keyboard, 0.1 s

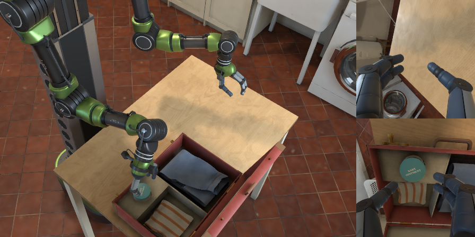R -64 1184 635, 4 100 -4, 50 2 86, 67, tips 0 -43 145, 12 41 146, -12 41 146. L 308 1206 1103, 50 76 -41, -73 63 27, 45, tips 0 32 146, 12 -30 147, -12 -30 147. Base. Camera 1323, 4 79 62, 100 -5 0

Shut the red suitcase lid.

R> d2 r3 w1 q2 x6 index 0 -1 0
